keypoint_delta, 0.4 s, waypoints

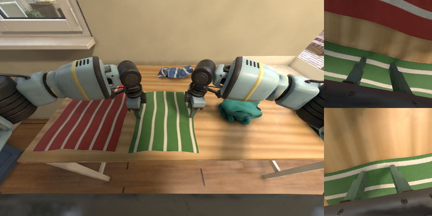R 141 414 329, -1 100 1, 0 1 -100, 50. L -110 415 323, 0 100 0, 1 0 100, 49. Base. Head 0 50. Camera 1249, 0 77 64, 100 0 0

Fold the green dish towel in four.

R500505500500499500500499500 L500505500 B500500500 E500500
